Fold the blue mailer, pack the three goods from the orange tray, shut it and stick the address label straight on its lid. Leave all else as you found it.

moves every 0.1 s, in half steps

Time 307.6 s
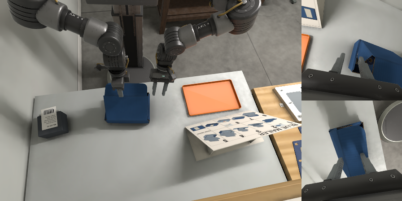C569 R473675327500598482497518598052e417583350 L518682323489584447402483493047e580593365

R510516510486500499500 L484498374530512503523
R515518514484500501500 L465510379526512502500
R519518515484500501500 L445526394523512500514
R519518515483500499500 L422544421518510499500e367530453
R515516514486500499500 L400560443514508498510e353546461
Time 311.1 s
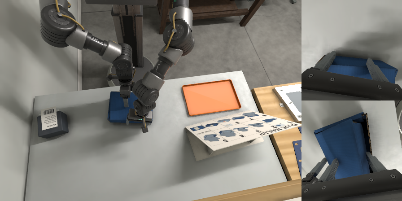C569 R477704326500595468501532595079e427603351 L491711294482597483402483504090e531615354

R500490500541498499500 L527480485
R500492500541500499505 L554460473500502500474
R500496503536500500500 L573444478
R502502507531500499506 L576442500497498500488
R501508508523500500500 L571442522494496501500
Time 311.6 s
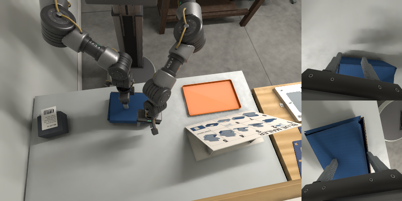C569 R477702326500600498501502600085e428604351 L504701291482597482402483505052e543607354

R503512510516500499500 L569442538494494501488
R501516508510500500500 L566442546494494501500
R499516507507500501500 L564442548494496501488
R499516504 L564444548494496501500
R499514504 L562448543494496501500
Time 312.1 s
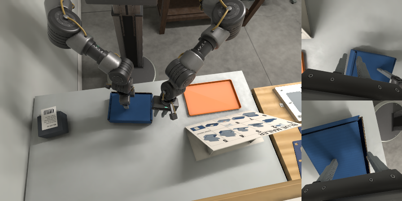C569 R477704327500600506501494600085e431607352 L520687302483595475402483502028e571596360

R499510504503500500500 L541466529
hold
hold
L498502499
hold
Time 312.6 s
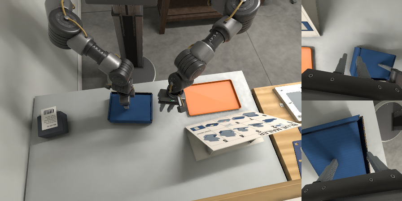C569 R477705327501600506501494600085e431607352 L525683306483595474402483501028e578593364

hold
hold
R494456511502500501503
R487410523500500500486e458426485
R478384541496500499500e435404482
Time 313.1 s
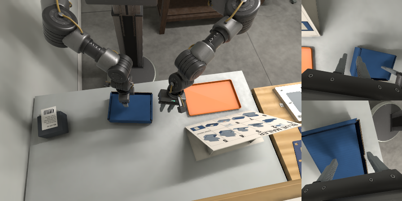C569 R476697329500600506501494600083e427601351 L526683306483595474402483501028e578593364

R467392565492500501478
R462398575490498500500 L499498502
R460400575490498500489e441406505
R460400575490500500500e452398513 Le496494499
R458400576489500501489e458404518
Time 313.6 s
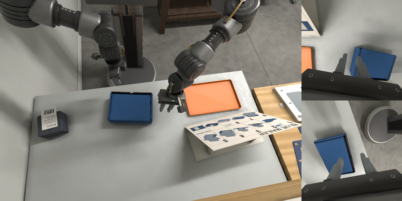C569 R467672345501600497500503600050e411578350 L525683306483595474402483501028e577592364

R460400578489500501500e465394529
R457400578490500500489e472386539
R459402579492500501500e474394543
R461408573492500501500e474408543
R473440548
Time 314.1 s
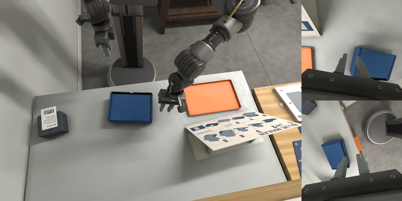C569 R457648364501599487500513599027e403554359 L525683306483595474402483501028e577592364

hold
hold
hold
R500500500
hold
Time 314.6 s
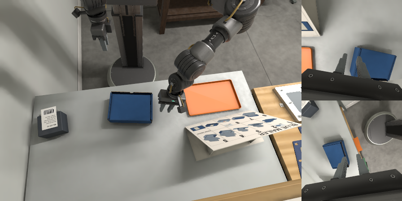C569 R456645366500599487500513599027e402550361 L525683305483595474402483501028e577592364

hold
R502498504
hold
hold
R499500502
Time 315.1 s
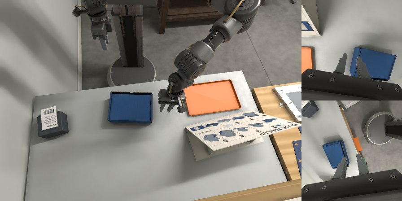C569 R456645367500599487500513599027e403550361 L525683306483595474402483501028e577592364

hold
hold
B500500497
B500500487
B500500472
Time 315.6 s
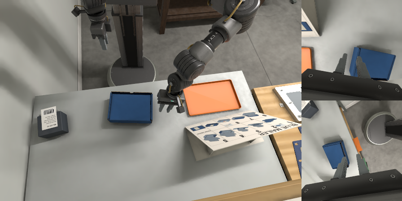C569 R455645367500599487502513599027e401550362 L523683305482595474402482502028e576592362

L496500499 B500500457
R493500499 L493498499 B500500446
L493498499 B500500436
L494498501 B500500431
B500500428
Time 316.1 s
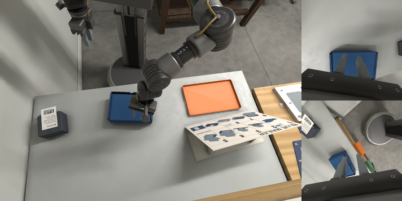C569 R432645373497599487525513596027e377550383 L484683296477595479405483525028e545592337

B500500427
B500500430
B500500437
B500500446
L503500500 B500500459
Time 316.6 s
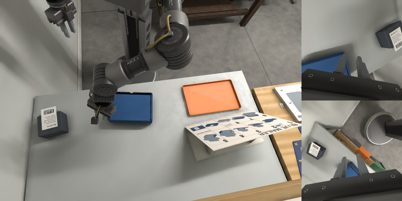C569 R413645383494599488545513588027e363550402 L447682297473595485413483545028e519592325

B500500472
L506500499 B500500486
R504500498 L507500498
R504500498 L506500499
hold
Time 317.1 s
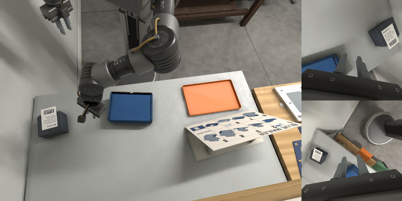C569 R409645386494599488550513586027e360550407 L439683298472595486415483550028e512592322

hold
hold
L474500510501486516500
L451502520501472531500
L441506527502466540500
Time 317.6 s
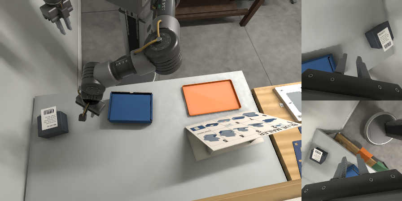C569 R409645386494599488550513586027e360550407 L434683300465592484413474542028e515595322

L436504527504464541500
L436502527504464541500
L436500527501464541500
L438502525501466541500
L440502525501466541500e497560508
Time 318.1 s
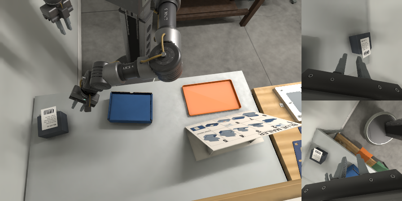C569 R409645386494599488550513586027e360550407 L418684306442576471419444515028e518609322

L443502524502466542500e493560509
L444502523502464542500e487568513
L448504521502464540500
L448504521502464540500
L446506524501466541500
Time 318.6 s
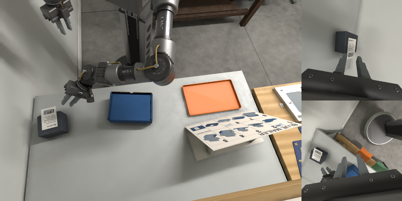C569 R409645386494599488550513586027e360550407 L405684311431555452442419492028e514625326

L443512524501466541500
L442516526501464541500
L443518524501464541500
L446520524501464541500e392562558
L450520522499464540500
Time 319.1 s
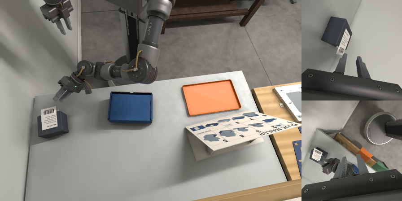C569 R409645386493599488550513586027e360550407 L391688317434532432478405477028e496644337

L452520523499464540500
L457520522499466537500
L472512516499478524500
L488502509499490512500
hold
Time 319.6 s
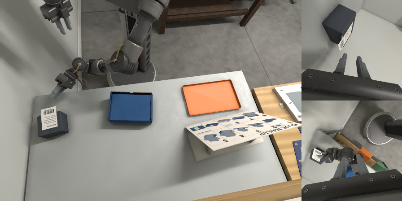C569 R409645386494599488550513586027e360550407 L383692321445517419507404475028e476655353

hold
hold
L495532494
L489562484
L482572471
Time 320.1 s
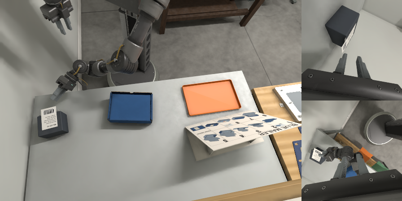C569 R409645386494599488550513586027e360550407 L382698320445517418507403475028e476658356

L477554462500502500500
L476534459
L479518466501502498486
L488504480
L495496494500500500472
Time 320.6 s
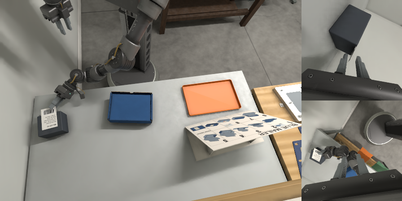C569 R409645386494599488550513586027e360550407 L377706311444517419507403475017e472661362

L501494498
L500494500
hold
hold
hold
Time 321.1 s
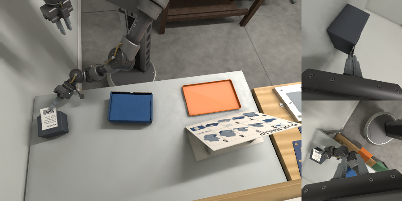C569 R409645386494599488550513586027e360550407 L377705311444516419507403476000e472661362

L500446500e513468457
L502396501e525442426
L513372510503508500500
L532394517506516499500
L552426528510530500500
